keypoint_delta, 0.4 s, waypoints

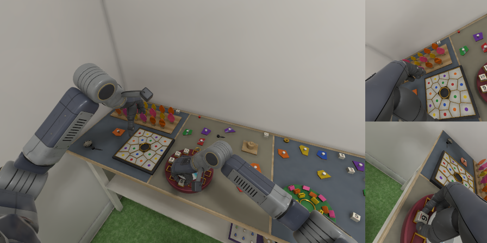R -8 616 352, 0 100 0, -91 0 40, 7, tips 15 31 124, 16 61 125, 7 45 62, -11 43 56, -22 42 51. L -161 392 451, 0 100 0, -14 0 -99, 96, tips 15 12 123, 21 -106 124, 4 -106 125, -13 -107 122, -28 -104 102. Base. Camera 1443, 0 66 75, 100 1 0

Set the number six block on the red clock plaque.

R500502500505501496494501501t500496500i500503500m500500500r500500500l501499500 L500500500500500501500501501 B500500500
